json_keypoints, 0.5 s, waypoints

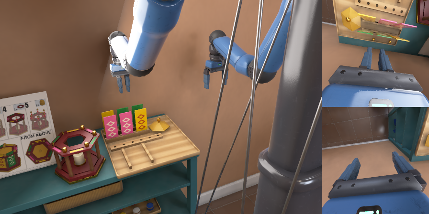R 554 -263 980, 0 0 -100, 0 100 0, 94. L 653 172 1012, -5 1 -100, 5 100 0, 23. Base. Camera -410 458 1450, 82 -36 -44, -42 -91 -5
{"right": {"points": [553.8, -263.3, 1100.0, 553.7, -320.4, 980.0, 553.7, -206.4, 980.0]}, "left": {"points": [659.1, 171.2, 1132.2, 653.8, 193.3, 1012.5, 651.6, 150.3, 1012.4]}, "base": [0.0, 0.0, 0.000]}

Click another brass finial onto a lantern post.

{"right": {"points": [553.3, -263.1, 1100.2, 553.3, -320.1, 980.2, 553.3, -206.1, 980.1]}, "left": {"points": [662.2, 165.2, 1132.1, 657.4, 186.9, 1012.2, 655.1, 143.9, 1012.3]}, "base": [0.1, 0.1, 0.000]}
